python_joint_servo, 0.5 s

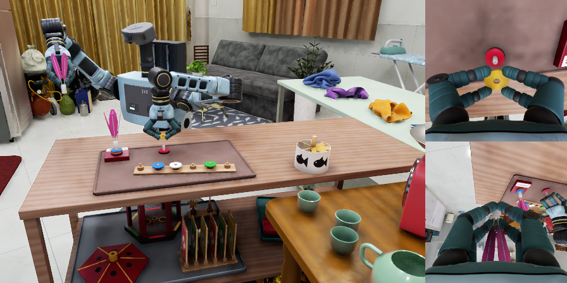R joints 140 16 -109 66 -41 69 83, 538 21 1082, 36 50 -79, -82 58 0, 0, tips 19 -5 130, 19 8 130, -19 10 132, -19 -11 132. L joints 143 70 -122 105 -69 103 -25, 417 351 890, 0 0 -100, 54 -84 0, 14, tips 19 16 109, 19 -15 109, -19 -14 109, -19 16 108. Torso joints 459. Base. Camera 1309 1039 1332, -81 -44 -37, -48 88 0
right.servo_j([2.443, 0.285, -1.909, 1.145, -0.713, 1.212, 1.443])
right.gripper.move(0.000)
right.move_thumb(0.019, -0.005, 0.130)
right.move_index(0.019, 0.008, 0.130)
right.move_middle(-0.019, 0.010, 0.132)
right.move_ring(-0.019, -0.011, 0.132)
left.servo_j([2.493, 1.221, -2.132, 1.831, -1.210, 1.804, -0.437])
left.gripper.move(0.014)
left.move_thumb(0.019, 0.016, 0.109)
left.move_index(0.019, -0.015, 0.109)
left.move_middle(-0.019, -0.014, 0.109)
left.move_ring(-0.019, 0.016, 0.108)
torso.move(0.459)
base.move(0.000, 0.000, 0.000)

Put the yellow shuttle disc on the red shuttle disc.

right.move_thumb(0.019, -0.002, 0.129)
right.move_index(0.019, 0.005, 0.129)
right.move_middle(-0.019, 0.002, 0.129)
right.move_ring(-0.019, -0.002, 0.129)
left.servo_j([2.454, 1.214, -2.144, 1.779, -1.240, 1.774, -0.490])
left.gripper.move(0.011)
left.move_thumb(0.019, 0.015, 0.108)
left.move_index(0.019, -0.012, 0.107)
left.move_middle(-0.019, -0.011, 0.107)
left.move_ring(-0.019, 0.013, 0.107)
